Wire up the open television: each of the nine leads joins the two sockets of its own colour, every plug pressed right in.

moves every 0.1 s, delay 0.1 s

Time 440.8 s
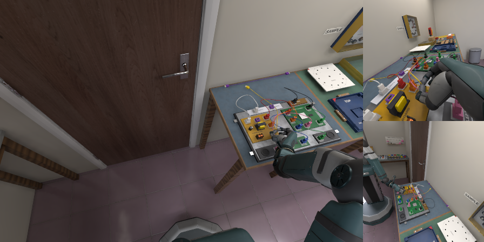C558 R608677346482558579596492528000t517536607i519550608m507544574e573571262 E577558

R500506500t500505500
R500508500t500503498i501497498
R500511500t501509495i502491494m500500497
R500513500t501515490i503486489
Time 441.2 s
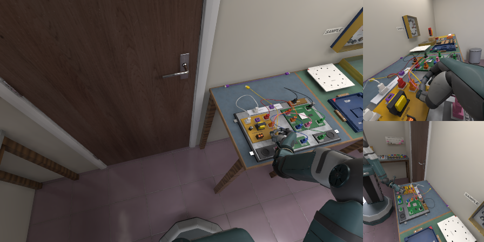C558 R608677347482558580596491528000t519538607i520549607m507544574e573572263 E577558

R500514500t500517490i503485489m500500497
R499514500m500500497
R499514499t500516491m500500497
Rm500500497
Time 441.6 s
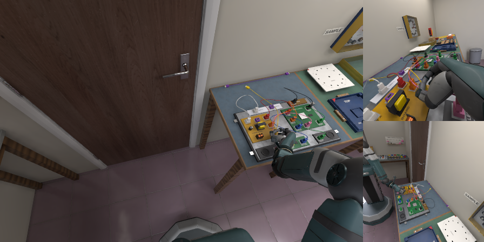C558 R608678348482557580596491528000t520539605i520548606m507544571e574574264 E577558

Rm500500497
Rm500500497
R499513499t500514492i503488491m500500498
R500511500t498506497i500498497m500500502
R500508500t497496500i498510501
